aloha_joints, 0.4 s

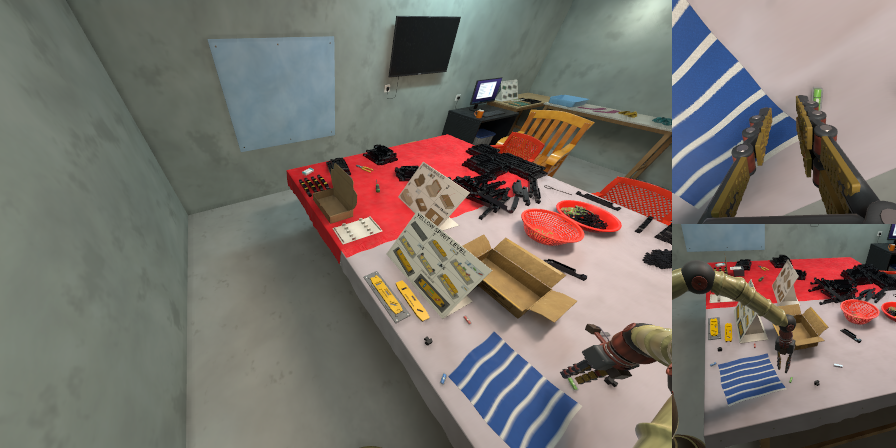R joints 28 45 22 66 0 49 125, 665 -330 90, -1 1 -100, 46 -89 -2, 28. Torso joints 225. Base. Camera 52 231 975, 64 39 -66, 52 -85 0
[0.482, 0.779, 0.380, 1.144, 0.007, 0.850, 2.181, 0.21, 0.225, 0.000, 0.000, 0.000]

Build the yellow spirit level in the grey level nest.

[0.539, 0.849, 0.352, 1.069, 0.004, 0.878, 2.167, 0.21, 0.225, 0.000, 0.000, 0.000]
